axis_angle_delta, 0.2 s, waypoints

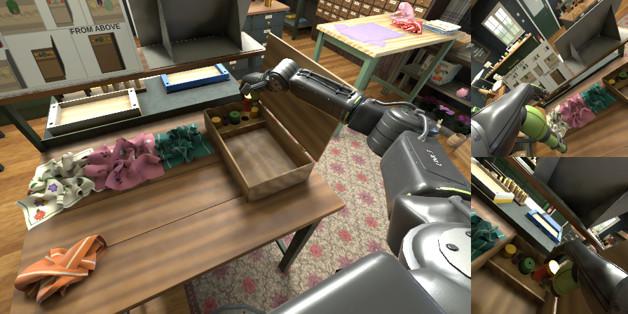R 677 -347 167, 26 -3 -96, 96 8 26, 25, tips 15 26 124, 24 65 125, 6 67 125, -10 42 56, -22 42 51. L 553 64 557, 0 0 -100, -100 0 0, 96, tips 15 12 123, 21 -106 124, 4 -106 125, -13 -107 122, -28 -104 102. Base. Head -25 48. Camera 97 -21 607, 60 -29 -74, -42 -91 1

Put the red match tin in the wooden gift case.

right position: 3.3 -1.5 -0.5; rotation: -0.05 -0.10 -0.99 3.6; gripper: 1.0; thumb: 0.1 1.2 -0.3; index: -0.1 -0.6 -0.2; middle: 0.0 -0.5 -0.2; ring: 0.0 0.0 0.0; little: 0.0 0.0 0.1
left position: 0.0 0.0 0.0; rotation: 0.01 -1.00 0.08 0.1
base: 0.0 0.0 0.0
head: 0.2 0.0
